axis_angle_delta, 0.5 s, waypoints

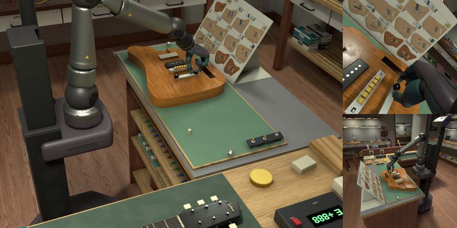R 536 60 944, -1 -1 -100, 99 11 -1, 13, tips 14 27 124, 15 67 125, 7 44 71, -10 41 65, -22 40 59. Base. Camera -184 -1321 1831, 33 74 -58, 92 -39 2

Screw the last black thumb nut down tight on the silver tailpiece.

position: 0.2 0.0 0.2; rotation: 0.02 -0.01 1.00 49.9; gripper: 1.3; thumb: 0.0 0.0 0.0; index: 0.0 -0.1 0.0; middle: -0.1 0.0 0.3; ring: 0.0 -0.1 0.1; little: 0.0 -0.1 0.1
base: 0.0 0.0 0.0
